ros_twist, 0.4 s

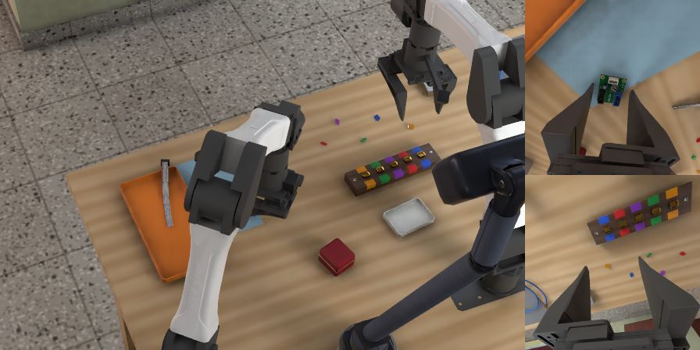R 399 -294 114, -8 4 -100, 7 100 4, 75. L 375 75 14, -1 1 -100, 74 -67 -2, 54. Camera -565 448 1371, 57 -24 -78, -36 -93 3

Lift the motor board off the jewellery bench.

right_twist: {linear: {x: 0.000, y: 0.000, z: 0.000}, angular: {x: 0.00, y: 0.00, z: 0.00}}
right_gripper: {position: 0.075}
left_twist: {linear: {x: 0.008, y: -0.011, z: -0.001}, angular: {x: -0.03, y: -0.02, z: -0.03}}
left_gripper: {position: 0.032}
